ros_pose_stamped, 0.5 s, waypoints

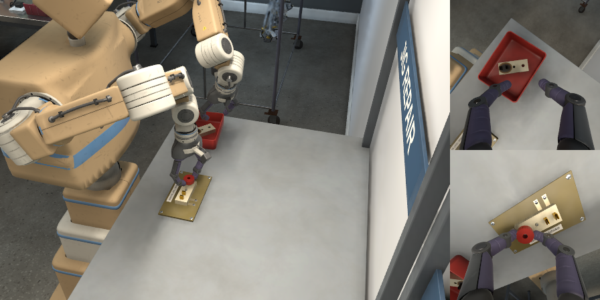R 307 -46 860, -1 0 -100, -59 -81 0, 22, tips 0 -20 145, 0 19 145. L 330 189 920, -26 34 -91, 80 61 0, 47, tips 0 32 146, 0 -32 147. Base. Camera 597 -891 1699, -17 75 -64, 98 22 0
right_pose: {position: {x: 0.3066, y: -0.0462, z: 0.8602}, orientation: {x: 0.951, y: -0.308, z: -0.003, w: 0.001}}
right_gripper: {position: 0.0224}
right_thumb: {thumb_x: 0.0000, thumb_y: -0.0195, thumb_z: 0.1450}
right_index: {index_x: 0.0000, index_y: 0.0195, index_z: 0.1454}
left_pose: {position: {x: 0.3297, y: 0.1886, z: 0.9203}, orientation: {x: -0.434, y: -0.874, z: -0.097, w: 0.195}}
left_gripper: {position: 0.0475}
left_thumb: {thumb_x: 0.0000, thumb_y: 0.0322, thumb_z: 0.1461}
left_index: {index_x: 0.0000, index_y: -0.0319, index_z: 0.1466}
base: {forward: 0.0000, left: 0.0000, turn_left: 0.000}

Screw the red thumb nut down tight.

right_pose: {position: {x: 0.3059, y: -0.0464, z: 0.8606}, orientation: {x: 0.651, y: -0.759, z: -0.001, w: 0.004}}
right_gripper: {position: 0.0074}
right_thumb: {thumb_x: 0.0000, thumb_y: 0.0035, thumb_z: 0.1350}
right_index: {index_x: 0.0000, index_y: -0.0135, index_z: 0.1295}
left_pose: {position: {x: 0.3296, y: 0.1886, z: 0.9204}, orientation: {x: -0.434, y: -0.874, z: -0.097, w: 0.195}}
left_thumb: {thumb_x: 0.0000, thumb_y: 0.0322, thumb_z: 0.1462}
left_index: {index_x: 0.0000, index_y: -0.0318, index_z: 0.1462}
base: {forward: 0.0000, left: 0.0001, turn_left: 0.001}
